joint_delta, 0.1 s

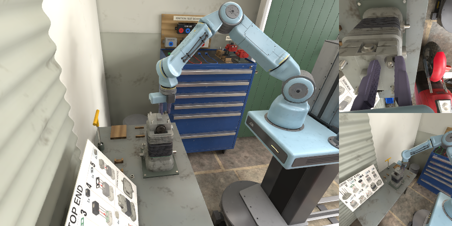R joints 38 52 47 97 151 -62 125, 595 -84 250, -1 0 -100, -99 -17 1, 23. Torso joints 574. Camera 746 663 691, -18 -84 -51, -98 18 5

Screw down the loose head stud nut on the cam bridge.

R502498501505497504497506
